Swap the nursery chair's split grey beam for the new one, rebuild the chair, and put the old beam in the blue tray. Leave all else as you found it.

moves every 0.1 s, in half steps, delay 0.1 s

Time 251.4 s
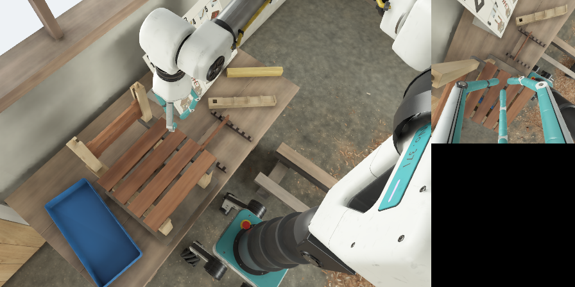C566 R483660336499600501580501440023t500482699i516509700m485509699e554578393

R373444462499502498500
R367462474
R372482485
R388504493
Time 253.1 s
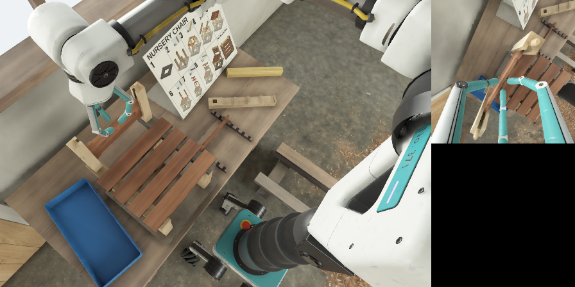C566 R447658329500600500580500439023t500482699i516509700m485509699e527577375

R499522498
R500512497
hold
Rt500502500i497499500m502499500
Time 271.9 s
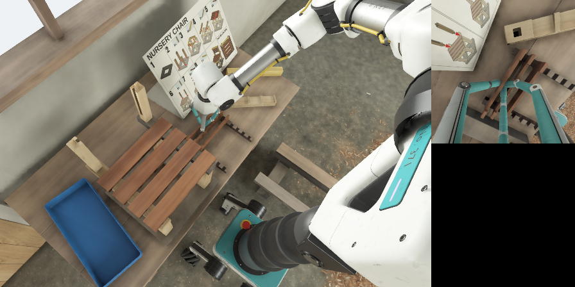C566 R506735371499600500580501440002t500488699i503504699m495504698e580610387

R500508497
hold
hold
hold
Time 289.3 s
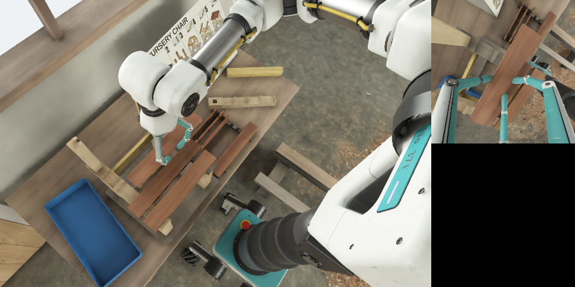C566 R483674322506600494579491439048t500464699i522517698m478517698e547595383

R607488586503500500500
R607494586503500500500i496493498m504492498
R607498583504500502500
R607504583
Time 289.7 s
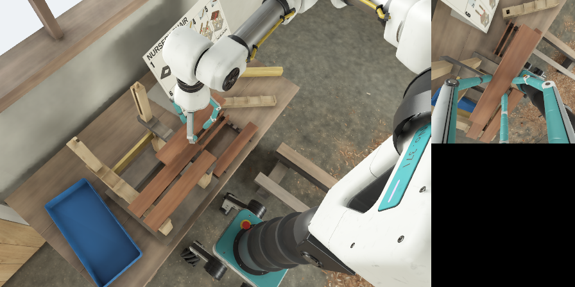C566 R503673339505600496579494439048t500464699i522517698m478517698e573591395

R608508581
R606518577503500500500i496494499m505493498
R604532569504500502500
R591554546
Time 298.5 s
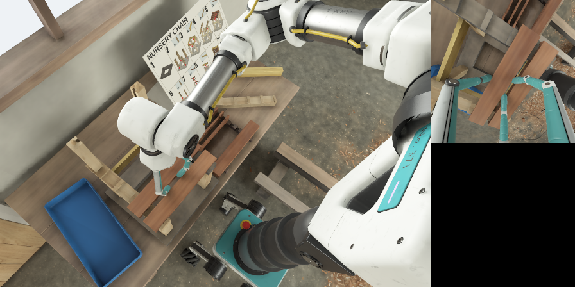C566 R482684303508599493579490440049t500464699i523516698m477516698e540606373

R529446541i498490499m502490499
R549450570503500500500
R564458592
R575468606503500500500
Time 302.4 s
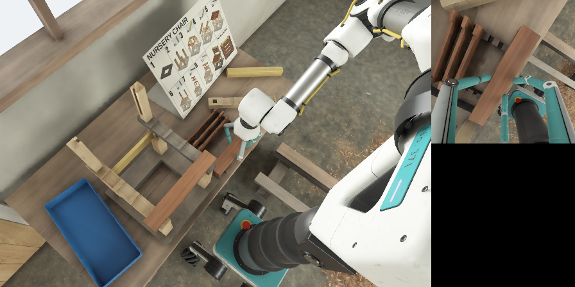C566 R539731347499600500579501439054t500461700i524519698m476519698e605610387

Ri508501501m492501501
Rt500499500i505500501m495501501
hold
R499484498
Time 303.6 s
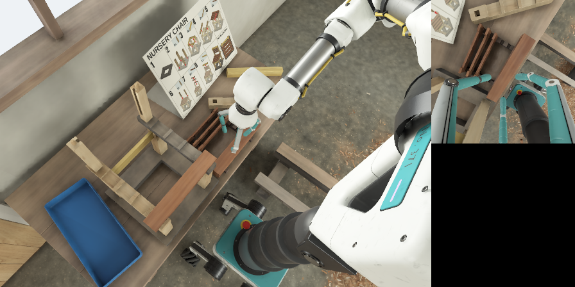C566 R529703345499600500579501439066t500461700i535520700m466520700e600600392

R419380469
R417386458
R418392445
R421406426
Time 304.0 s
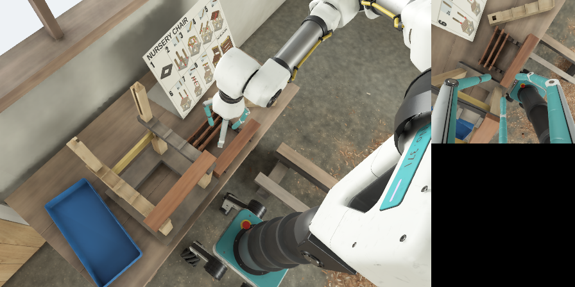C566 R517686341499600500579501439066t500461700i535520700m466520700e590598394

R429424406
R437448386
R446472371
R451492364
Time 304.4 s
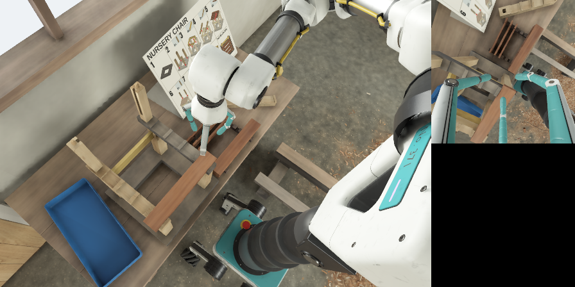C566 R504672325500600500579500439066t500461700i535520700m466520700e564600389

R454506361
R455518370
R458530388
R467538415
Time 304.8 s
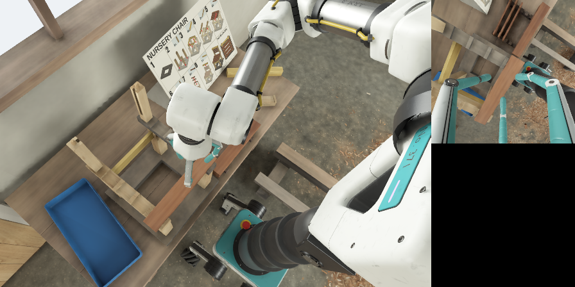C566 R496674303500600501579500439066t500461700i535520700m466520700e546607376

R480542448
R492536474
hold
hold
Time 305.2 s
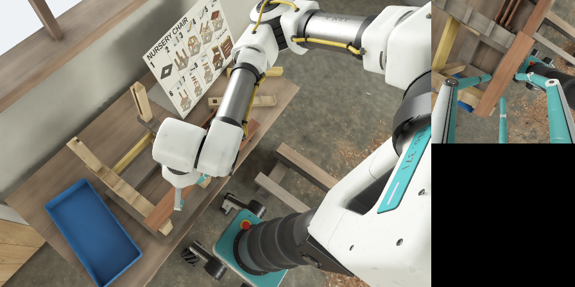C566 R492680295500600501579500439066t500461700i535520700m466520700e542611371

R500502497
hold
hold
R500508497
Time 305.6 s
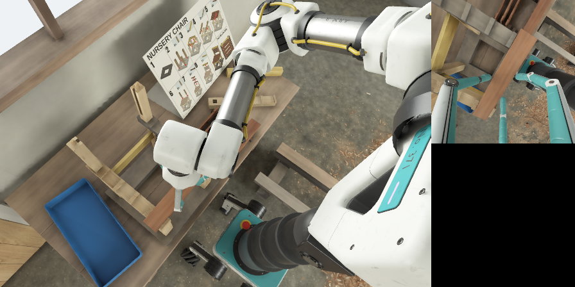C566 R492681295500600500579500439066t500461700i535520700m466520700e542611371

R502518496500498500500
R502524496
R502524496
R500516497
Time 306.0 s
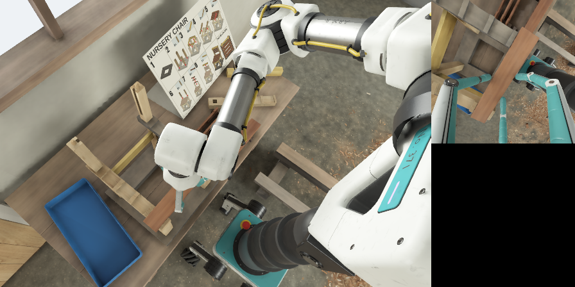C566 R493684295500600500580500439066t500461700i535520700m466520700e543612370

hold
hold
Rt500503500i497499500m503498500
Rt500509500i493496500m507496500
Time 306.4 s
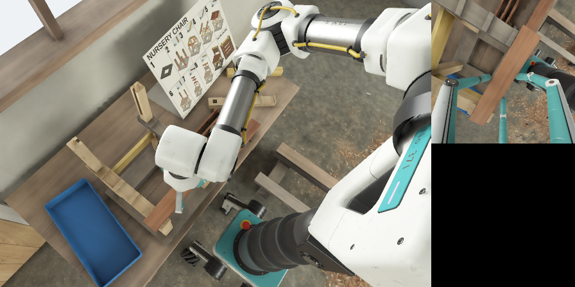C566 R492686294500600500580500439065t500462700i534520700m467520700e543613370

Rt500512500i490494500m511494500
Rt500502499i499499499m502498499
Rt500506498i496496498m504495498
Rt500510497i492492497m507491497
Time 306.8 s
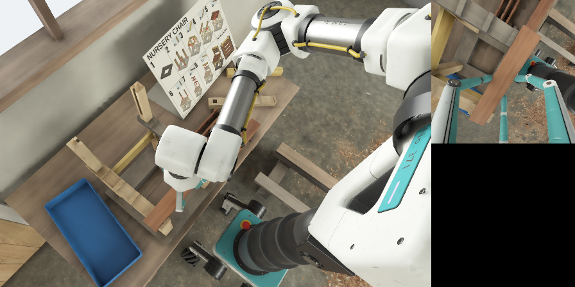C566 R492686295500600500580500439056t500465700i529519699m472518700e543613370

Rt500512497i490491497m509490497
Rt500512497i492491498
Ri495492499m507491498
Rt500511498i498491499m504490498
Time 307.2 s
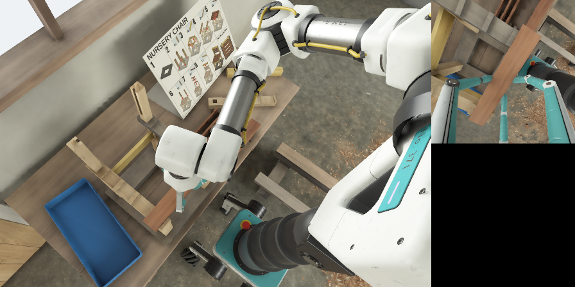C566 R493686294500600500580500439050t500465699i525517698m475517698e543613370

hold
hold
R502486496
R503472498i499491499m503489499
R508458511
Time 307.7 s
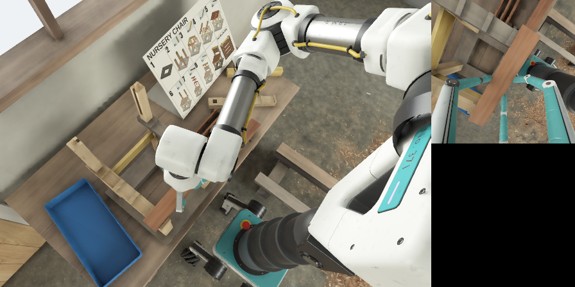C566 R493685294500600500580500439051t500464699i525517698m475516698e543613370

R513452530i492494498m508493498
R524452562
R534460591
R540470613t500512498i495492498m505493498
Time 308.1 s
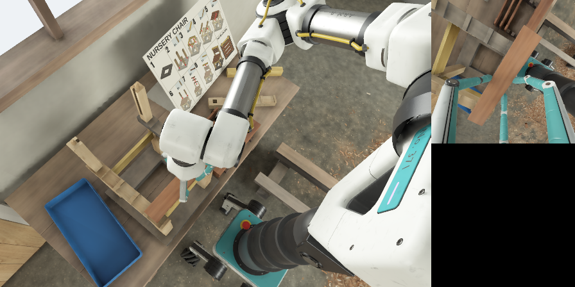C566 R495678301500600500580500439048t500464699i523517698m478516698e546609374

R546482624
R548488628i497492498
R551492628
R552496627
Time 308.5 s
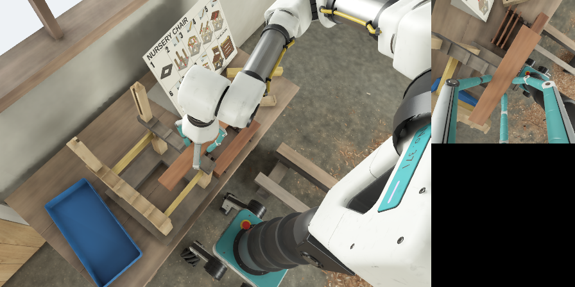C566 R503675322500600500580500439048t500464699i523517698m478516698e562602387

R556500625i498492499m503492498
R560504624
R566508618502502499500
R573522600
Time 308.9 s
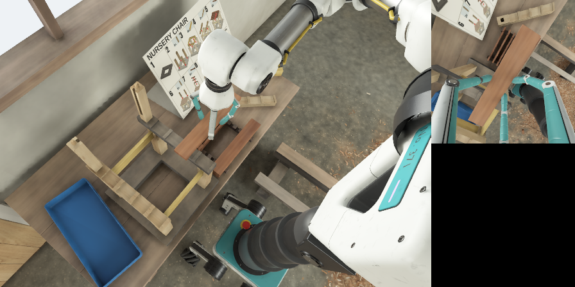C566 R513676345500600500579500439048t500464699i523516698m478516698e588592396

R577538575
R576564542i498491499m502491499
R574588512
R566608486i494494499m505494499
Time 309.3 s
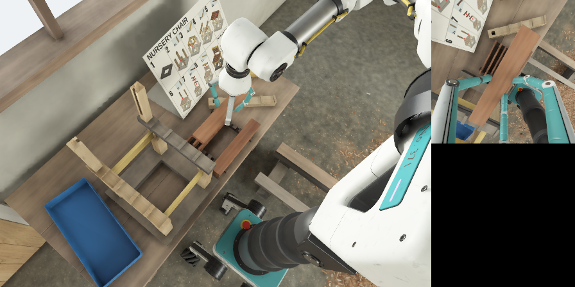C566 R524683355500600500579500439048t500464699i523516698m478516698e601590397

R560616470
R552622463
R546624461e511548478
R538618464i496493498m505492498
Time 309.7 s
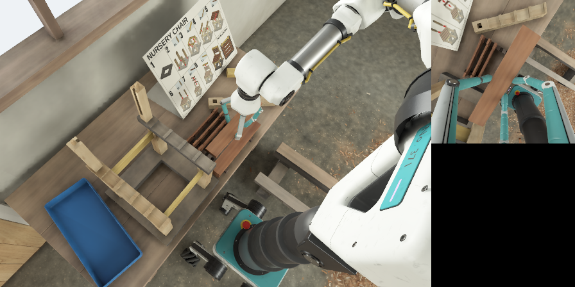C566 R534703351501600500579500439048t500465699i522517698m478517698e607597393

R528608470
R518586480
R509562489
R504534495
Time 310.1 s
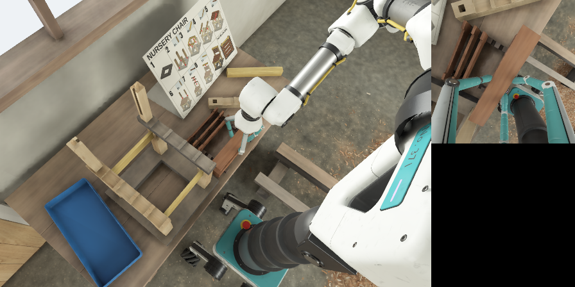C566 R538720347501600500579500439048t500465699i522517698m478517698e607605389

hold
R502504496
hold
R500498497i497492498
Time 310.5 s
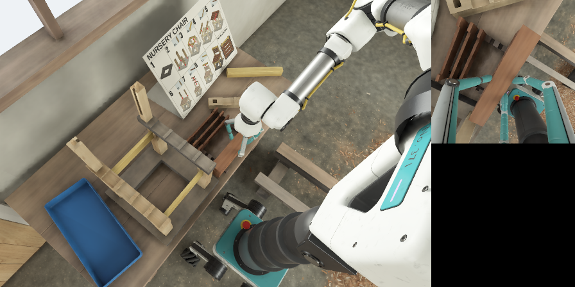C566 R539724347500600500579500439048t500465699i522517698m478517698e606607388

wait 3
R499496498
hold
hold
R500506497
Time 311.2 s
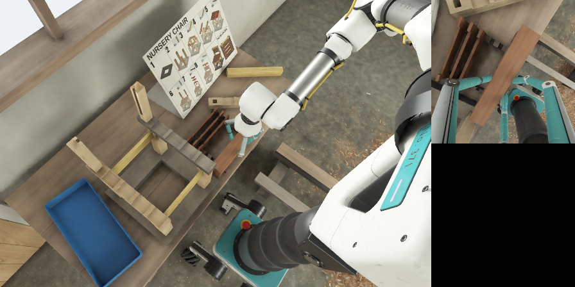C566 R539723347500600500579500439048t500465699i523517698m478517698e606607388

R500514497498500501500t500509498i497494499m503493498
R500518497t500503500i499498500m501498500
R499516498t500499500i501500500m499500500
R500510497t500499500i501501500m499501500
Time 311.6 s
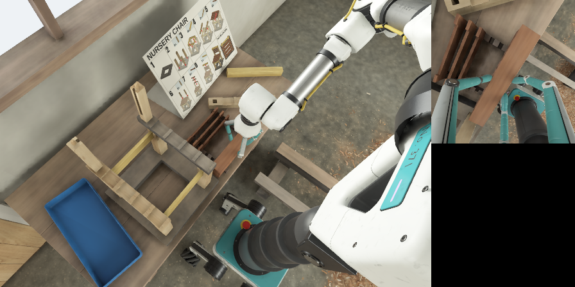C566 R538726347500600500579500439049t500463700i523517698m478517698e606608388

Rt500499500i502501500m498501500
Rt500498500i502501500m498501500
Ri502501500m498501500
hold
Rt500501500i504501501m495501501
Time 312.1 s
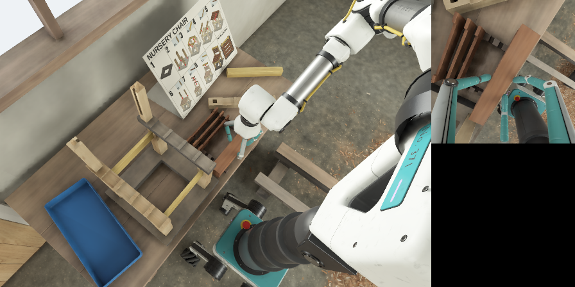C566 R539727347500600499579500439055t500460700i526519698m475519698e606608388

Rt500499500i507502501m492502501
Rt500499500i507501501m492501501
Rt500499500i505501501
R499498498m497500500
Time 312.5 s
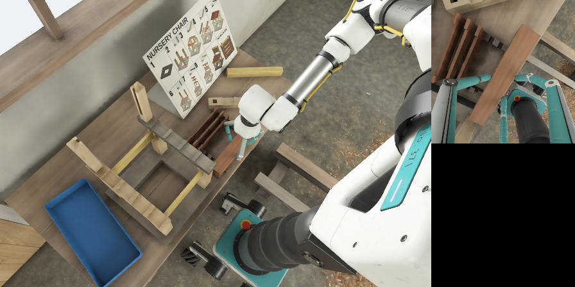C566 R539727347500600499579500439064t500460700i532520699m468520699e606608388

R499488498
R494470499i501500500
R487450499500508500500
R477438499500520500500
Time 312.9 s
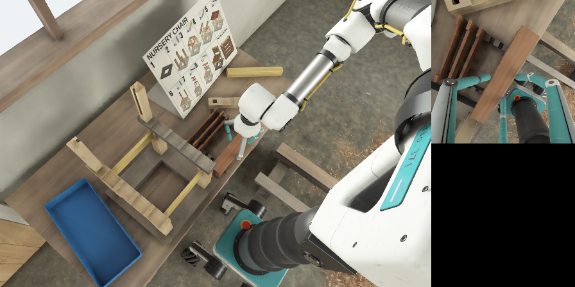C566 R538725347500600500579500439067t500460700i534520700m466520699e606608388

R466434497500532500500i499499500
R458430495502540499500t500505499i494496499m506497499
R453428496502544499500t500502500i498499500m501499500
R449426497502546499500t500502500i498498500m502499500
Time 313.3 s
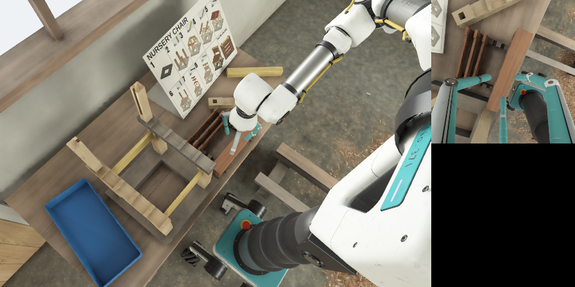C566 R533714347500600500567500426060t500463699i531518699m468518699e605605389

R448426495500546500500t500506500i493496499m507496500
R445428495500546500500t500501500i498499500m501499500
R445428495500548500500i502501500
R444430493500548500500
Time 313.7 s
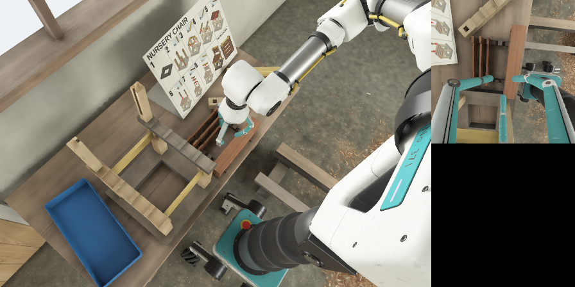C566 R524702347499600500545500411053t500465699i527516699m472516699e601605390

R443432491500548500500
R441432490500546500500
R440434488500546500500e448496502
R438436485502546499500
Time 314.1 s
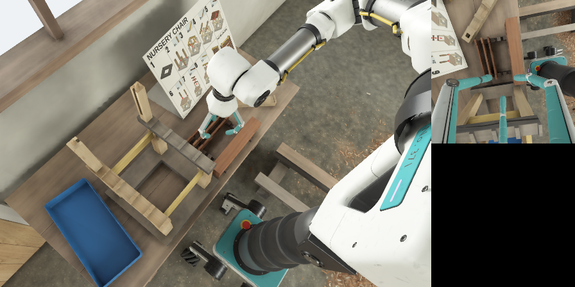C566 R513690345499600500515500401059t500464699i531518699m469517699e591605391

R436440482502548499500
R433444478500548500500
R431448475500548500500
R429454472500546500500
